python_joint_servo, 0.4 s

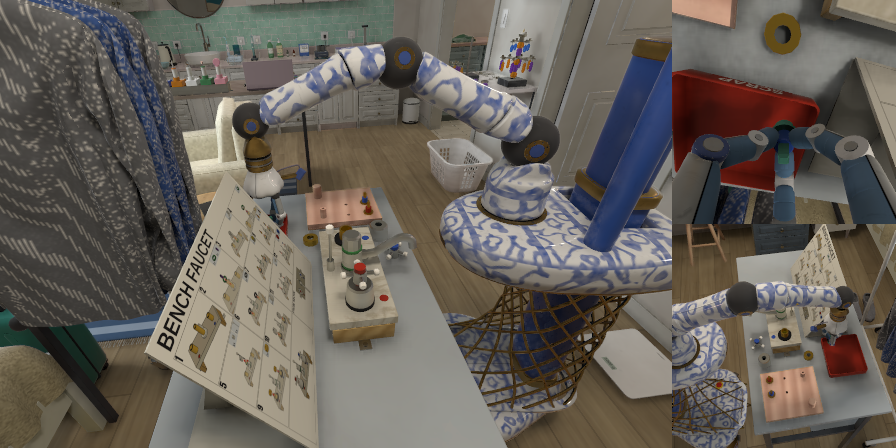R joints 7 55 25 61 -22 69 -66, 656 52 87, -1 0 -100, 15 99 0, 10, tips 0 -14 145, 11 7 144, -11 7 144. Torso joints 519. Base. Camera 446 729 536, 6 -83 -56, -100 -4 -4
arm.servo_j([0.128, 0.958, 0.438, 1.061, -0.376, 1.209, -1.144])
arm.gripper.move(0.010)
arm.move_thumb(0.000, -0.014, 0.145)
arm.move_index(0.011, 0.007, 0.144)
arm.move_middle(-0.011, 0.007, 0.144)
torso.move(0.519)
base.move(0.000, 0.000, 0.000)

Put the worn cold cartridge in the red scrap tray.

arm.servo_j([0.116, 1.007, 0.435, 0.983, -0.387, 1.224, -1.182])
arm.gripper.move(0.023)
arm.move_thumb(0.000, 0.012, 0.128)
arm.move_index(-0.020, -0.011, 0.116)
arm.move_middle(0.020, -0.012, 0.116)
